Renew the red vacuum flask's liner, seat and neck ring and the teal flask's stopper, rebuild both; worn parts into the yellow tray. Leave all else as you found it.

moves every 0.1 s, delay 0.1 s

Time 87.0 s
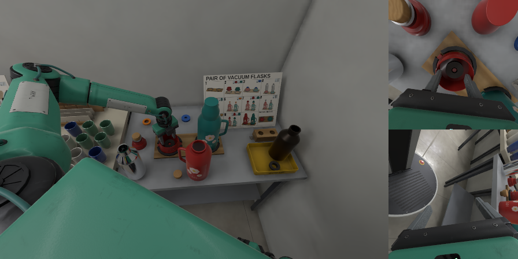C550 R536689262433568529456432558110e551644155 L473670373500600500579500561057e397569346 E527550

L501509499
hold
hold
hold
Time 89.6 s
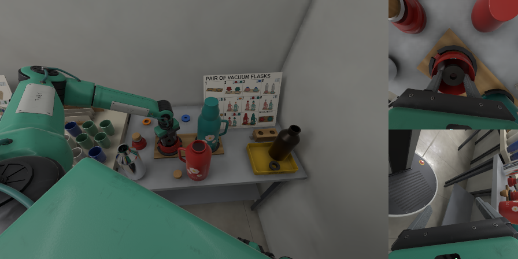C550 R535689262433568529456432558110e551644155 L474672374500600500579500561053e399571347 E527550

L504443497500499501500
L507437496500498501500
L512434493500497500500
L519438489500497500500e501481502
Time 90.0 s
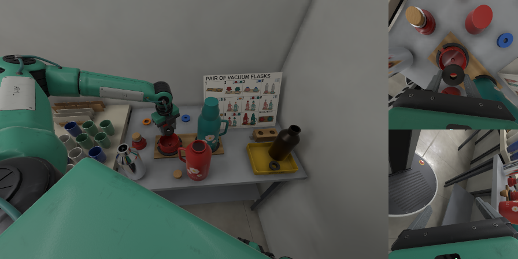C550 R536689262433568529456432558110e551644155 L476648373500600501578500562053e394563345 E527550

L530444483500497500500e514481509
L541454478499497500500
L550470473499497500500
L556485470500498500500
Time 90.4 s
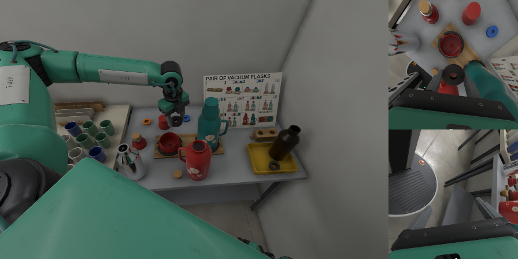C550 R536690262433568529456432558110e552644155 L487629367500600500576499565053e398556348 E527550

L560496469500498500500e555496526
Re500500501 L561502470500497500500e561498524
L563504473500497500500e566501521
L564505477500497499500e568503516
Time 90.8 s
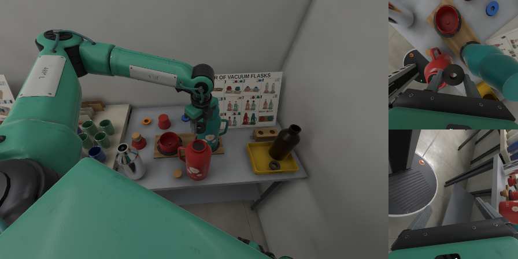C550 R535689262433568529456432558110e551644155 L514626354499600500573500569053e420554358 E527550

L565506481500497499500
L566505485500497499500
L565505489
L567506493500498499500
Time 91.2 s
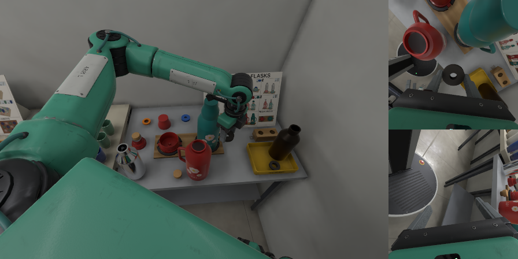C550 R535689262433568529456432558110e551644155 L537628347499600500570501571053e448555363 E527550

L566508497501497499500
L564513499501497500500
L559524500501497500500e560515484
L553535501501497499500
